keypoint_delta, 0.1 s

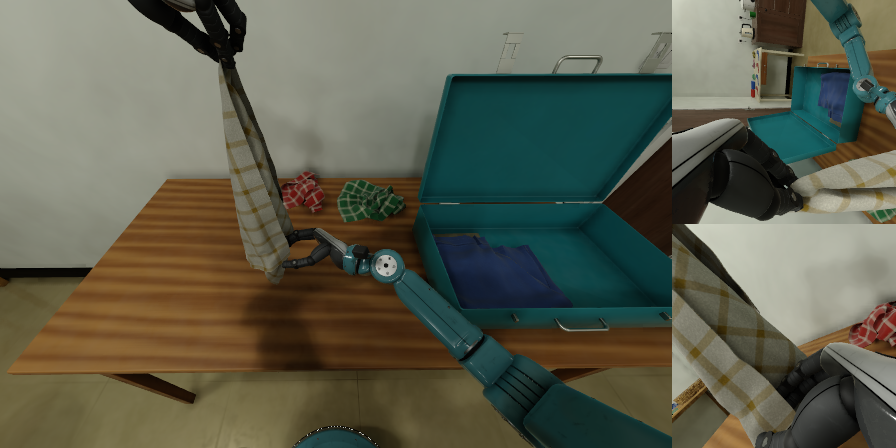R -110 426 322, -95 17 -27, -27 1 96, 36, tips 15 21 125, 21 73 125, 4 73 125. L -136 60 345, 11 75 65, -99 0 16, 0, tips 14 -39 125, 21 -52 126, 4 -51 125. Base. Head 0 46. Camera 582, 0 72 70, 100 0 0

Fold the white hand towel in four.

R500500500499500504501500496t500500499i500500500m500500500 L500500500t502487496i499510496m500502499 B500500500 E500500
